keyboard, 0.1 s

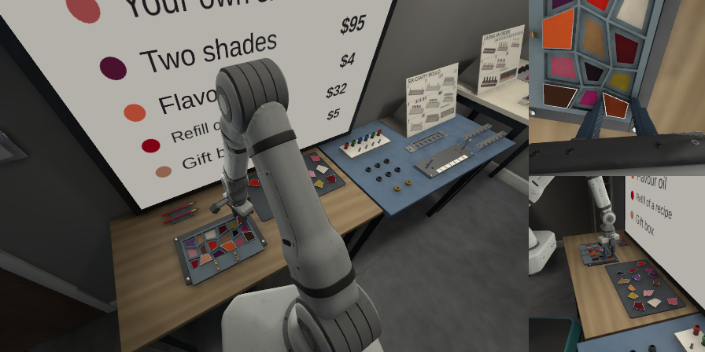R -93 750 458, -1 100 0, -70 0 72, 38. Base. Camera 774, 0 74 67, 100 0 0

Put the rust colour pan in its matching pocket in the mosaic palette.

> z11
